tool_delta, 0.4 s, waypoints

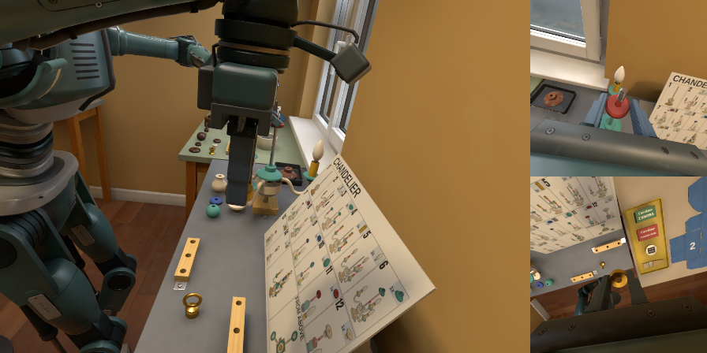R -10 138 270, -1 100 0, -6 0 -100, 29. L 55 191 793, 83 56 2, 2 1 -100, 41. Base. Camera 483, 5 42 91, 99 -12 0

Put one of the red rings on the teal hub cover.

R500500500500500500471 L444501538500494500490 B500500500
